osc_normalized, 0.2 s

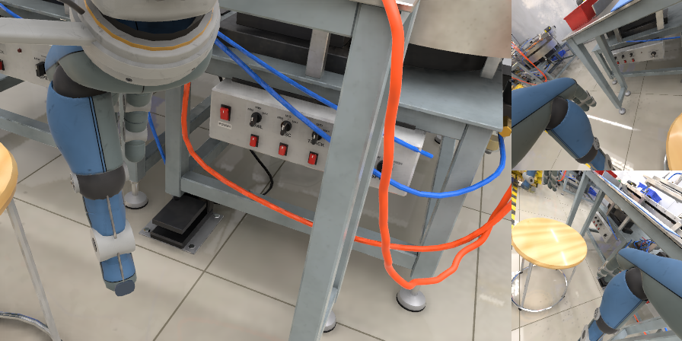R 328 -502 505, 0 0 -100, 100 0 0, 154, tips 27 -17 196, 37 167 198, 7 168 200, -22 168 194. L 691 -42 530, 0 0 -100, -100 0 0, 154, tips 26 17 196, 37 -167 198, 7 -168 200, -22 -169 194. Camera -77 -464 816, 75 -37 -55, -38 -92 10

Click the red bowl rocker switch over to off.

[0.001, 0.000, 0.000, 0.000, 0.000, 0.001, -0.74, 0.445, 0.394, -0.064, 0.028, 0.202, -0.113, 0.000, 0.157, -0.028, -0.009, 0.078, -0.028, 0.000, 0.001, 0.000, 0.000, 0.000, 0.001, -1.00, 0.000, 0.000, 0.000, 0.000, 0.000, 0.000, 0.000, 0.000, 0.000, 0.000, 0.000, 0.000]
